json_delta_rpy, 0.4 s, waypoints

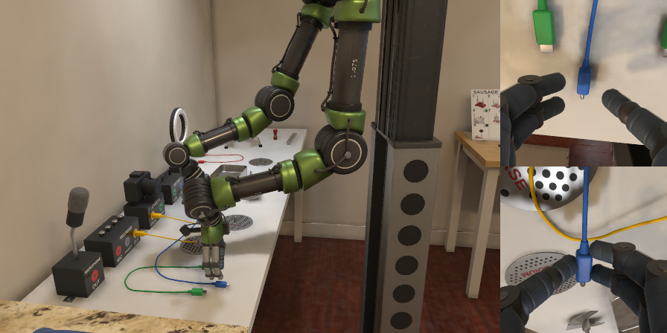R 472 -97 78, 1 -40 -92, 91 -37 17, 8, tips 0 -13 144, 12 13 146, -12 12 146. L 396 203 53, -6 4 -100, -16 -99 -3, 31, tips 0 25 146, 12 -24 146, -12 -23 146. Base. Camera 264 1155 653, 4 -95 -32, -100 -3 -3

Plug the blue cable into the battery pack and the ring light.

{"right": {"position": {"x": 0.1, "y": 0.0, "z": 0.0}, "grip": 0.00, "thumb": {"thumb_x": 0.0, "thumb_y": 14.4, "thumb_z": -6.2}, "index": {"index_x": 0.0, "index_y": -12.1, "index_z": -5.0}, "middle": {"middle_x": 0.0, "middle_y": -13.1, "middle_z": -5.9}}, "left": {"position": {"x": -1.4, "y": 0.0, "z": -33.6}, "rotation": {"roll": 0.6, "pitch": 3.3, "yaw": 0.0}, "thumb": {"thumb_x": 0.0, "thumb_y": -0.1, "thumb_z": 0.0}, "index": {"index_x": 0.0, "index_y": -0.1, "index_z": -0.1}, "middle": {"middle_x": 0.0, "middle_y": -0.1, "middle_z": -0.1}}}
